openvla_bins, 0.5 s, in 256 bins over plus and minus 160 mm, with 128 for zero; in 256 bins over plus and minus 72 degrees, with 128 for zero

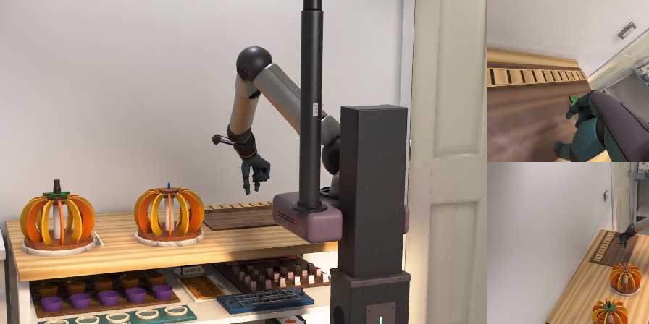R 30 89 2621, 0 99 17, 50 -15 85, 27, tips 15 18 124, 15 75 125, 6 44 74, -10 40 66, -21 39 60. Base. Camera 637, 0 -99 -17

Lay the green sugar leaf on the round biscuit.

204 150 188 127 146 131 73 128 128 128 128 128 128 128 128 128 128 128 128 128 128 128 128 128 128
